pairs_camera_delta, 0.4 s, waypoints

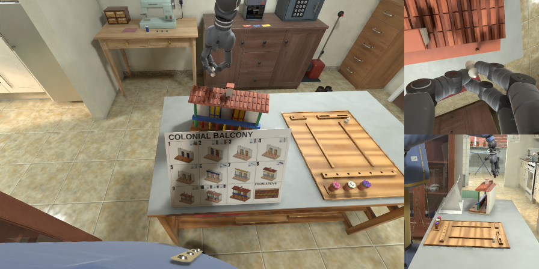R 52 -284 764, -10 50 86, -92 -38 11, 0, tips 0 -12 175, 15 13 178, -15 0 173. Base. Camera 1481, 0 -65 -76

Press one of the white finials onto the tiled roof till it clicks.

position x=-27 y=+25 z=+32 rotation rx=+0.5 ry=-0.2 rz=+0.1 thumb thumb_x=+0 thumb_y=+15 thumb_z=-7 index index_x=+0 index_y=-22 index_z=-10 middle middle_x=+0 middle_y=-5 middle_z=-3 | base forward=+0 left=+0 turn_left=+0.0
